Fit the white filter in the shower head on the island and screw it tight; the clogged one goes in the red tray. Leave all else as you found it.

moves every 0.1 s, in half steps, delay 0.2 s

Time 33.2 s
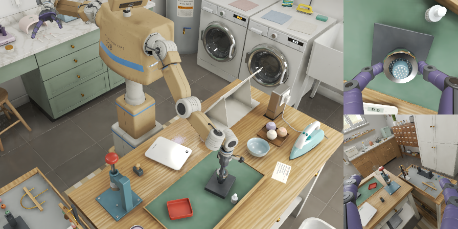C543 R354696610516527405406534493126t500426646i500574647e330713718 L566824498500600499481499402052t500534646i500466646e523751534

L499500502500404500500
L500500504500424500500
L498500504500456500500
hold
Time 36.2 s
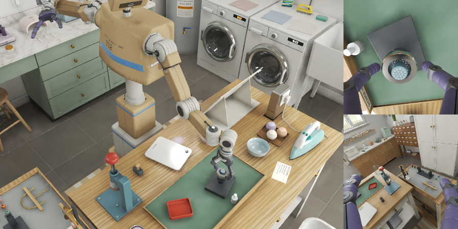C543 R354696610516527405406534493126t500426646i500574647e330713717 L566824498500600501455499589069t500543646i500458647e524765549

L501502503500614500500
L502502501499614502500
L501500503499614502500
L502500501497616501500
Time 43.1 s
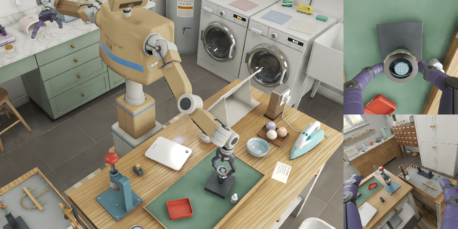C543 R354696610516527405406534493126t500426646i500574647e330713718 L566820498500600500583500444051t500535646i500466646e524742529

L476474501501550503500e528558562
L450486501501568503500e527558570
L423506502501586503500e508564573
L406528502500602504500e477566566
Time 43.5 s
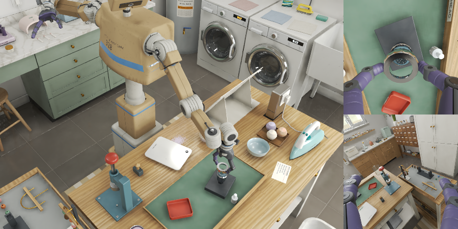C543 R354696610516527405406533493126t500426646i500574647e330713718 L564813498501600500563499422051t500535646i500466646e527753538

L404544501500612504500
L414560498498614504500
L425576499497616501500
L440588499497616501500
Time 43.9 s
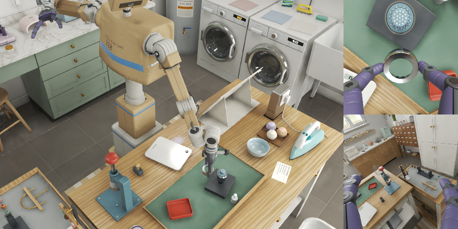C543 R353697610516527405406534493126t500426646i500574647e330713718 L546819497500600501495501400051t500535646i500466646e523766551

L457592499497612501500
L476590501497600501500
L489576500498580499500
L497552501498548499500
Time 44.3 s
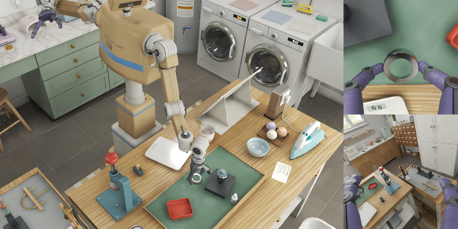C543 R353697610516527405406534493126t500426646i500574647e330713718 L534836497499600501424500435051t500535646i500466646e508773554

L501532503498524499500
L504514502
hold
Lt500477494i500532490
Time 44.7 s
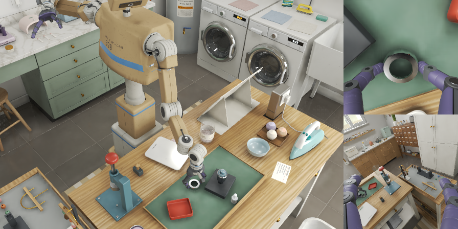C543 R354696610516527405406534493126t500426646i500574647e330713718 L533846497500600501408500462051t500535646i500467646e504773553

hold
Lt500485497i500522495
L502504501499502502500t500496499i500505499
Lt500502500i500499500
L504502502500500500500t500503500i500496500
L504496502498498499500t500506500i500493500
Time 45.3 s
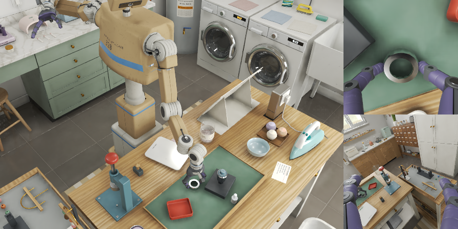C543 R353697610516527405406534493126t500426646i500574647e330713718 L533846497500600500407500462053t500536646i500466646e504773553

L504474502t500506500i500492501
L504448502493498497500t500504500i500495500
L507422503480496491500t500501500i500498500
L511404509469492487500
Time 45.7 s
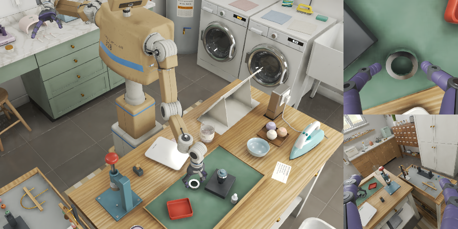C543 R354697610516527405406534493126t500426646i500574647e330713718 L534840497501600498408500461068t500543646i500459647e504775556

L523396512463492484500t500499500
L539402514461492484500
L561416515461492484500
L578430516462492482500
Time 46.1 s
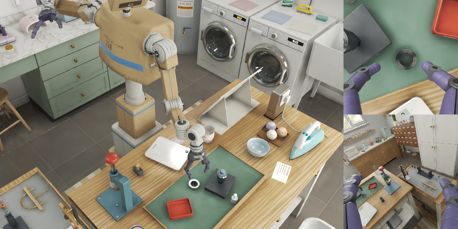C543 R353697610516527405406534493126t500426646i500574647e330713718 L537822498511597477410500457067t500542646i500458646e507779568

L593450517465490481500
L598468520465490479500
L583488520473492482500
L558504518483494489500
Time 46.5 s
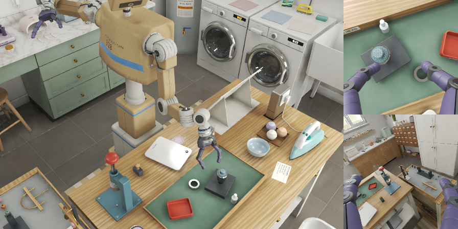C543 R353697610516527405406534493126t500426646i500574647e330713718 L554808500524585454412499452067t500542646i500458646e500781572

L534506512492496492500
hold
hold
hold
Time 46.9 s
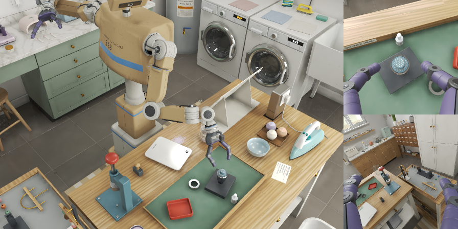C543 R353697610516527405406534493126t500426646i500574647e330713718 L563807502531578445413499450067t500542646i500458646e483773554

hold
hold
L502508501
L503508499
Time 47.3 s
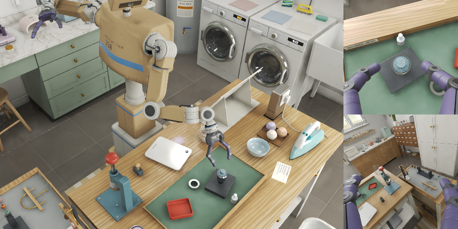C543 R353697610516527405406534493126t500426646i500574647e330713718 L564807503532578446414500450067t500542646i500458646e483773554

hold
hold
hold
L504510500t500495500i500505500
L506518496e499498497
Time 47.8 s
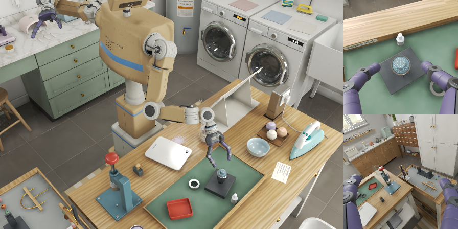C543 R353697610516527405406534493126t500426646i500574647e330713718 L564807502532578446414500450067t500542646i500458646e483773554

L508526492t500495500i500505500e499496491
L511530489t500495500i500505500
L512534488t500495500i500505500
L511536489t500495500i500505500
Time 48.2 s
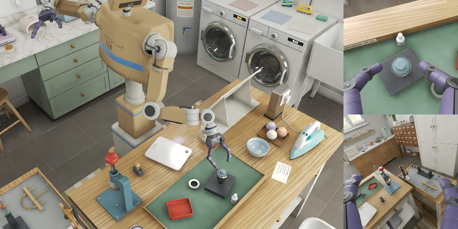C543 R353697610516527405406534493126t500426646i500574647e330713718 L564810501531578446414500450058t500537646i500463646e482772552

L506536496t500495500i500505500
L503532499t500495500i500505500
L502524501t500495500i500505500
L501516503t500495500i500505500
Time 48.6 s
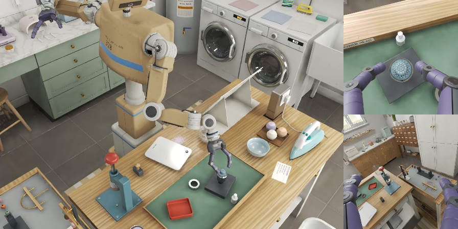C543 R353696610516527405406534493126t500426646i500574647e330713718 L566817499531578446413500450047t500531646i500468646e483770548

L501512503t500495500i500505500
L501512503t500495500i500505500
Lt500495500i500505500
L501506503t500495500i500505500
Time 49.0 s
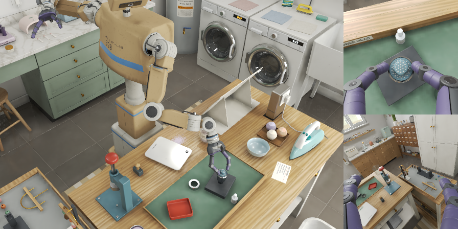C543 R353697610516527405406534493126t500426646i500574647e330713718 L566820499531578446414500450033t500524646i500474646e483769547

Lt500495500i500505500
Lt500495500i500505500
Lt500498499i500503499
Lt500494497i500510496
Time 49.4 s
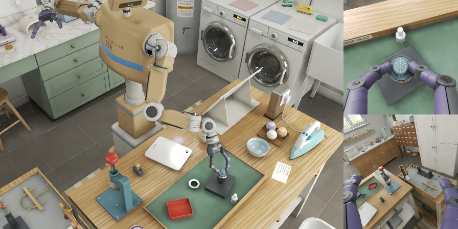C543 R353697610516527405406534493126t500426646i500574647e330713718 L566821499532578446414500450024t500519646i500479647e483769547

Lt500490496i500517494
Li500514495
Lt500494498i500507498
Lt500495498i500504499
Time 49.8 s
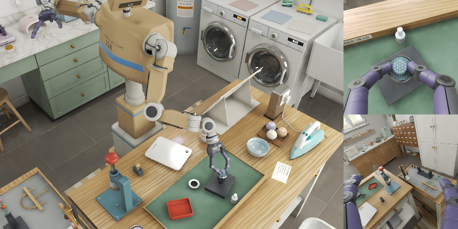C543 R353697610516527405406534493126t500426646i500574647e330713718 L566821499532578446414500450020t500518646i500481646e483769547

hold
L503500503
hold
hold
